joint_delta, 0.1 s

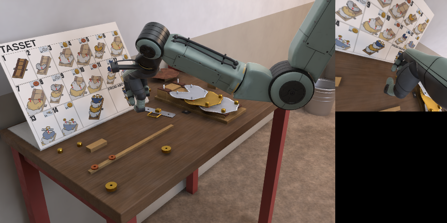R joints -40 14 99 -31 -91 52, 557 278 857, 0 0 -100, 95 -32 0, 13, tips 22 33 129, 23 79 131, 8 52 89, -14 49 80. Torso joints 660. Base. Camera -190 783 1277, 69 -58 -43, -65 -76 -1

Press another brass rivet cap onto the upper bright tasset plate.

R463540435472478580497t500501499i500497499m500500499r500500499 B500500500
